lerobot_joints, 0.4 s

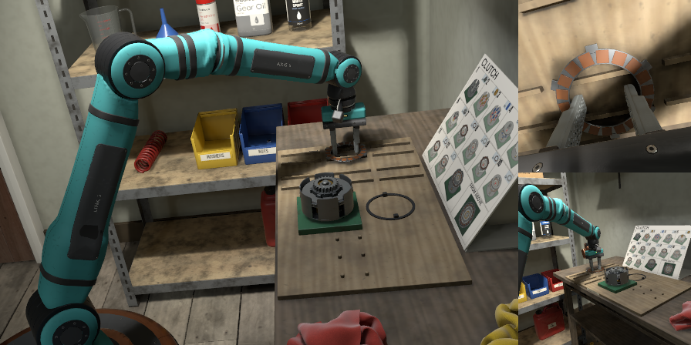R joints -19 25 87 0 68 -58, 833 264 31, -1 0 -100, -97 23 1, 46. Camera 402 -1146 793, 12 87 -48, 97 -20 -13
{"j1.pos": -18.8, "j2.pos": 24.5, "j3.pos": 87.4, "j4.pos": 0.1, "j5.pos": 68.1, "j6.pos": -57.8, "grip.pos": 42}

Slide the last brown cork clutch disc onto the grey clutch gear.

{"j1.pos": -18.9, "j2.pos": 24.4, "j3.pos": 87.7, "j4.pos": -0.2, "j5.pos": 67.6, "j6.pos": -57.6, "grip.pos": 56}
